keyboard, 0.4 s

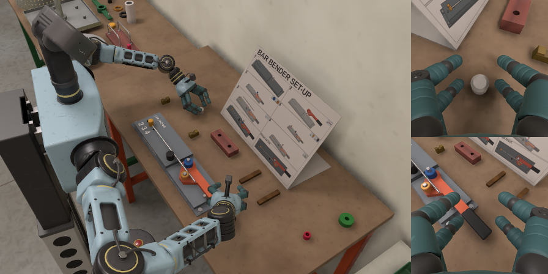R 71 981 683, 13 57 81, 99 0 -17, 47, tips 19 -32 131, 19 31 131, -19 30 131, -19 -31 131. L -14 1104 1195, 64 60 -48, -59 -1 -81, 43, tips 19 30 131, 19 -29 131, -19 -30 131, -19 30 131. Base. Camera 1145, 0 73 68, 100 0 0

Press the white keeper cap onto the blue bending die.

R> x1 L> f3
